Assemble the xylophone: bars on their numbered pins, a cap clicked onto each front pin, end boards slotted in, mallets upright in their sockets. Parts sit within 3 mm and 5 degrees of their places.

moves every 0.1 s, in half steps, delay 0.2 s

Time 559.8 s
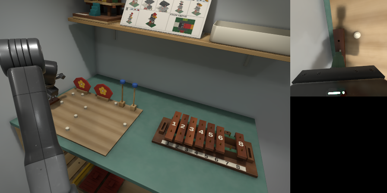C532 R375650458464592517583540461000e422551368

R496500502506500513500
hold
R501500497
hold
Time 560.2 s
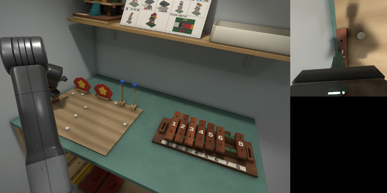C532 R373650458455587521579550464000e424551368

hold
hold
R501502497
hold
R501502497
R501502497501500502500
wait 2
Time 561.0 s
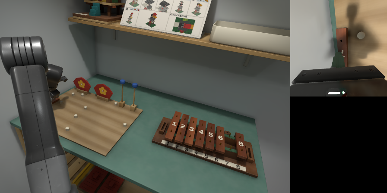C532 R373650458454586522578550464000e424550367

R501506497
R501512497
R501514497
R501510497
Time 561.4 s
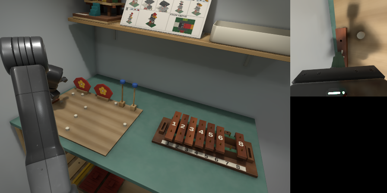C532 R373651458454586522578551464000e424551368

R499512487
R498512477
R498512468
R499512465
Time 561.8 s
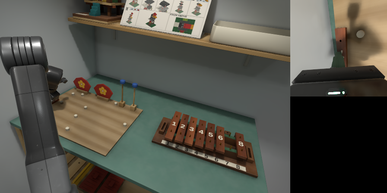C532 R373651456454586522578551464000e424550367

R503512463
R508512465
R515512466
R523512469
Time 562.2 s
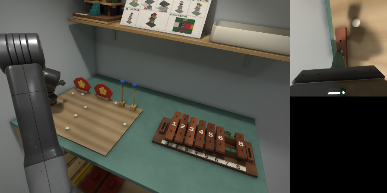C532 R373651449454586522578552464000e425547362

R529512473
R531512477
R532512479
R532512479
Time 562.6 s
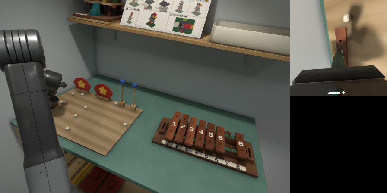C532 R378651444453586522578552464000e428544358

R530512479
R526512484
R517506490
R510496493
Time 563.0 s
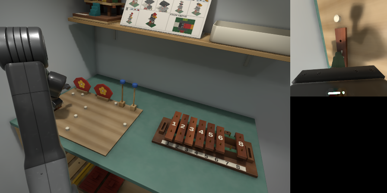C532 R384651441453586522578552464000e431542356

R503478496
R501464497
R501474497
hold
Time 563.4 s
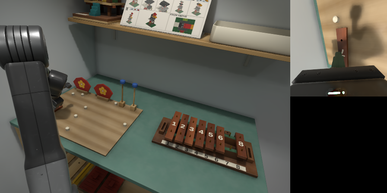C532 R385647440454586522578551464000e432540353

hold
hold
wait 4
R504496498492500484540
R505494497485500467540
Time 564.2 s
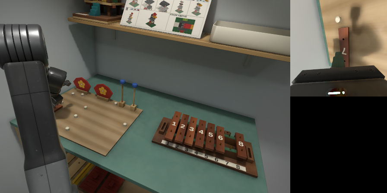C532 R385646440454586522578551464000e432540353

R505504497479500455540
R508514498476500447540
R508520498478500453536
R507518497485500467500
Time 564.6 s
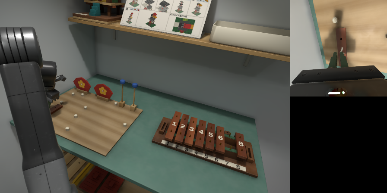C532 R386646440484598507589517459031e424544357

R505512497492500484500
R501504497497500495500
hold
hold
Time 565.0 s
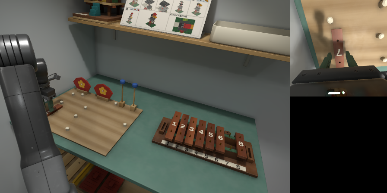C532 R387649439500600500591500458046e419548361

R504514498
R503526496
R503528496
R501520497
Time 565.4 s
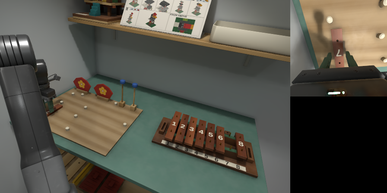C532 R387652439500600500591500458046e419549362

R502510499
hold
hold
hold
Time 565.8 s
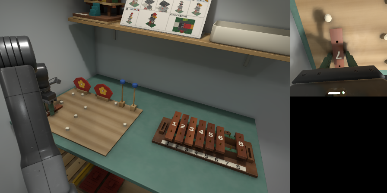C532 R387654439500600500591500458046e418550363

R501500497500500500460
R501500497500500500460
R502500499500500500460
R502500499500500500466
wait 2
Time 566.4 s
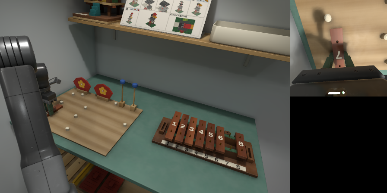C532 R387654439500600500591500458033e418550363

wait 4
R502486499
R505474497
R525472493501506502500
R547476487500514500500
R573482481500522500500
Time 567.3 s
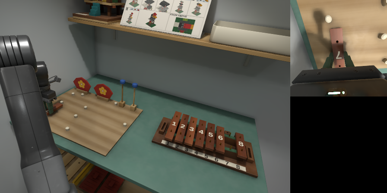C532 R388651439500600500591500457033e420548361

R594486478500530500500
R605488475500536500500
R607488474499542498500
R605488475499544498500
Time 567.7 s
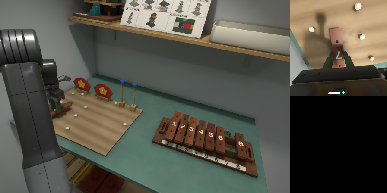C532 R405647435499600500581501441033e431542355

R605488475500544500500
R606488473500544500500
R606488473499544498500
R605488475499544498500
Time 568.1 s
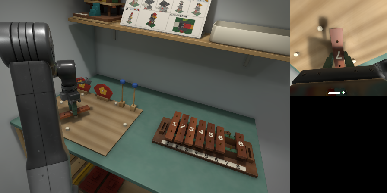C532 R428644430499600500556500417033e441537349

R605488475499544498500
R605488475499544498500
R607490474500544500500
R607490474500544500500
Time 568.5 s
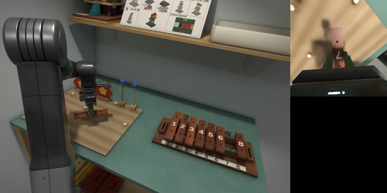C532 R452641424500600500525500403033e450534344

R605488475499544498500
R605488475499544498500
R605488475501546497500
R605488475501546497500
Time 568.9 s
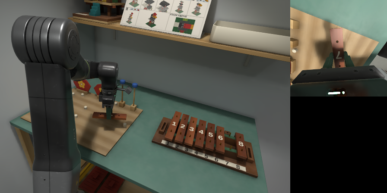C532 R475638419499600500491500400033e457533341

R605488475500544500500
R606490477500544500500
R608490476499544498500
R605490475499544498500
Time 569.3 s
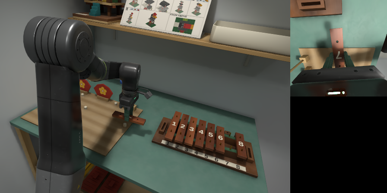C532 R498635414499600500457500409033e464533340

R605488475500544500500
R605488475500544500500
R607490474499544498500
R605490475499544498500
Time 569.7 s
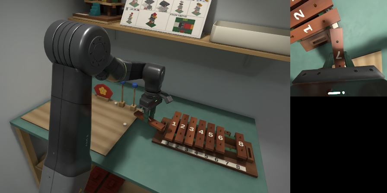C532 R522633409499600500429500429033e473535343

R605488475500544500500
R605488475500544500500
R607490474499544498500
R607490474499544498500
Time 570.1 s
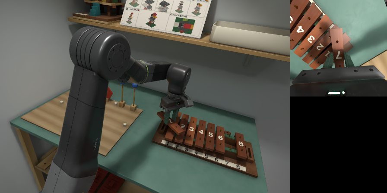C532 R545630403499600500410499457033e484539346

R605490473500544500500
R605488473502544499500
R605488475501544497500
R605492475499544498500
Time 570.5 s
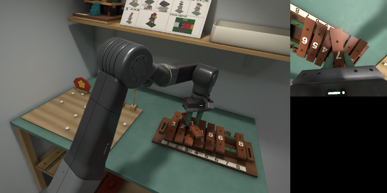C532 R569627398499600500400499490033e498546349

R605496475500542500500
R604504476500536500500
R597514477500530500500
R577530482500522500500
